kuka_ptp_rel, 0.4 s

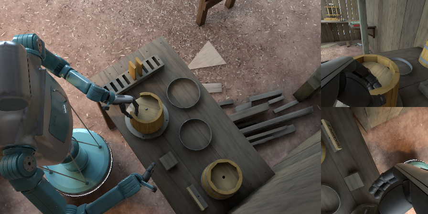R joints 29 40 -21 104 60 -86 156, 505 -230 231, 55 72 -42, -26 -33 -91, 29, tips 15 24 124, 21 69 125, 4 69 125. L joints 6 16 -39 118 -14 -65 91, 432 47 163, 33 -58 -75, -87 -50 1, 11, tips 16 -33 124, 21 -59 125, 4 -58 125. Torso joints 426. Base. Camera 498 -487 1683, 4 35 -94, 100 -8 2

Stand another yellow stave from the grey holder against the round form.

R: PTP_REL {A1 0.04, A2 -0.03, A3 -0.02, A4 -0.05, A5 -0.01, A6 -0.01, A7 -0.01}
R: GRIP(29.6)
L: PTP_REL {A1 0.18, A2 0.13, A3 0.38, A4 -0.10, A5 1.02, A6 0.02, A7 -0.04}
L: GRIP(14.0)
L: SET_thumb({thumb_x -1.1, thumb_y 17.4, thumb_z 5.1})
L: SET_index({index_x 0.7, index_y -11.3, index_z 3.3})
L: SET_middle({middle_x -0.4, middle_y -7.5, middle_z 2.8})
